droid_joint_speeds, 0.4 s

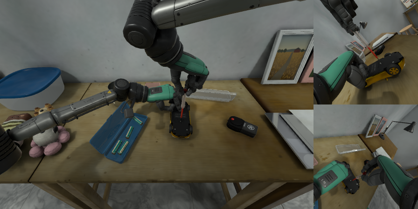R joints 142 9 -115 91 95 -101 132, 550 -42 178, 4 -4 -100, 48 -88 6, 2, tips 15 39 124, 24 57 126, 6 54 125, -10 43 56, -22 41 52. L joints 83 34 -76 79 -40 39 102, 607 -37 50, 11 -59 -80, -11 80 -60, 0, tips 21 -44 80, 17 -50 125, 6 -44 74, -10 -40 66, -22 -39 60. Torso joints 121. Base. Head 5 25. Camera 223 8 417, 74 7 -67, 8 -100 -2

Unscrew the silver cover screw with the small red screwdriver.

[0.00, 0.00, 0.00, -0.01, 0.00, 0.00, -0.01, 1.00, -0.003, -0.002, 0.000, 0.000, 0.000, 0.000, 0.000, 0.000, 0.000, 0.000, 0.000, 0.000, 0.000, 0.000, 0.000, 0.00, 0.00, 0.00, 0.00, 0.00, 0.00, 0.00, 1.00, 0.000, 0.000, 0.000, 0.000, 0.000, 0.000, 0.000, 0.000, 0.000, 0.000, 0.000, 0.000, 0.000, 0.000, 0.000, 0.000, 0.000, 0.000, 0.000, 0.00, 0.00]
